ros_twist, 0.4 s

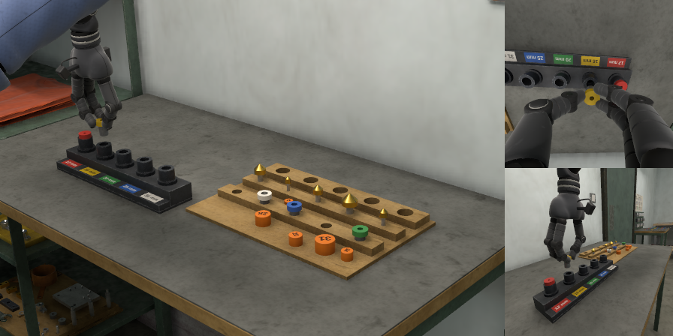R 600 139 135, 11 7 -99, -12 99 6, 14, tips 0 -17 176, 15 17 176, -15 22 178. Camera -223 -1445 751, 57 72 -39, 78 -63 -4

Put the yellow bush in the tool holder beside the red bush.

twist: {linear: {x: -0.003, y: 0.007, z: -0.026}, angular: {x: 0.01, y: -0.01, z: 0.00}}
gripper: {position: 0.000}
thumb: {thumb_x: 0.000, thumb_y: 0.000, thumb_z: 0.000}
index: {index_x: 0.000, index_y: 0.004, index_z: 0.001}
middle: {middle_x: 0.000, middle_y: -0.003, middle_z: 0.000}
